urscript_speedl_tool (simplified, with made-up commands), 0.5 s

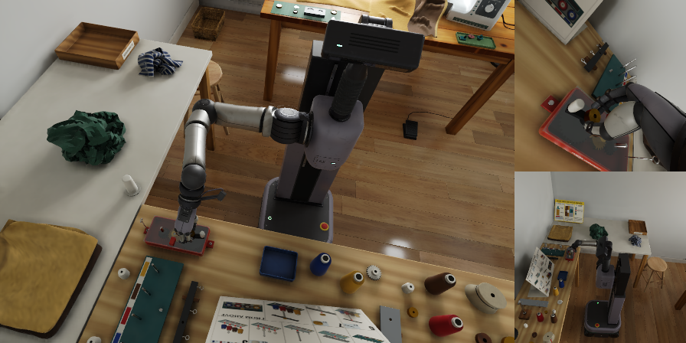R -155 892 351, 0 100 0, -30 0 -95, 21, tips 13 21 104, 20 55 105, 5 55 106, -8 34 55. Base. Camera 1728, 5 83 55, 100 -6 0

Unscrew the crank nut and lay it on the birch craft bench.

speedl(in_tool([-0.004, -0.002, -0.006, -0.01, 0.00, -1.56]), a=5)
rq_move(249)
set_thumb([0.003, 0.032, -0.008])
set_index([-0.001, -0.012, -0.003])
set_middle([-0.002, -0.011, -0.006])
set_ring([0.000, 0.000, -0.006])
set_base([0.000, 0.000, 0.000])
